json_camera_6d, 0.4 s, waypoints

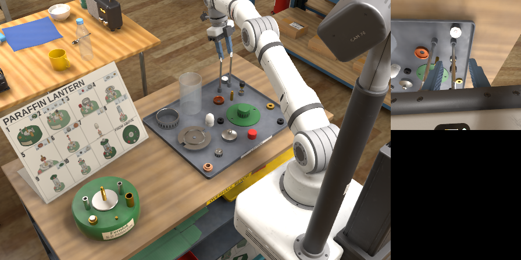R 121 -306 1657, 22 83 50, 68 -50 53, 44. Base. Camera 1074, 0 -72 -69
{"arm": {"position": [0.121, -0.306, 1.657], "rotation": [-0.699, -0.225, 0.679, 0.681, -0.502, 0.534], "gripper": 0.044}, "base": [0.000, 0.000, 0.000]}

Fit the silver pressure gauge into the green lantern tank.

{"arm": {"position": [0.121, -0.221, 1.741], "rotation": [-0.699, -0.226, 0.679, 0.680, -0.503, 0.533], "gripper": 0.044}, "base": [0.000, 0.000, 0.000]}
